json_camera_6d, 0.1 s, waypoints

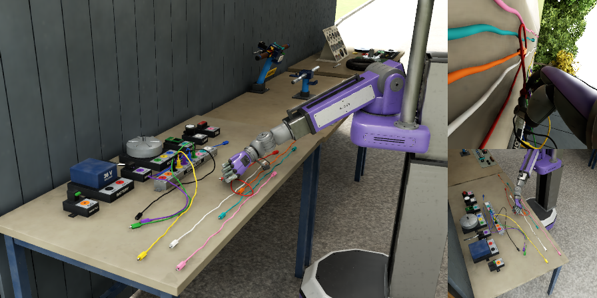R -8 118 1848, -81 50 31, -18 29 -94, 0, tips 18 36 103, 19 61 105, 7 33 74, -8 29 67, -17 31 59. Base. Camera 805, 1 -93 -37
{"arm": {"position": [-0.008, 0.118, 1.848], "rotation": [0.562, 0.814, 0.149, -0.177, 0.294, -0.939], "gripper": 0.000, "thumb": [0.018, 0.036, 0.103], "index": [0.019, 0.061, 0.105], "middle": [0.007, 0.033, 0.074], "ring": [-0.008, 0.029, 0.067], "little": [-0.017, 0.031, 0.059]}, "base": [0.000, 0.000, 0.000]}

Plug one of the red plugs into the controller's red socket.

{"arm": {"position": [-0.009, 0.120, 1.847], "rotation": [0.568, 0.809, 0.147, -0.181, 0.298, -0.937], "gripper": 0.001, "thumb": [0.018, 0.038, 0.102], "index": [0.019, 0.057, 0.103], "middle": [0.007, 0.033, 0.074], "ring": [-0.008, 0.030, 0.066], "little": [-0.016, 0.031, 0.060]}, "base": [0.000, 0.000, 0.000]}
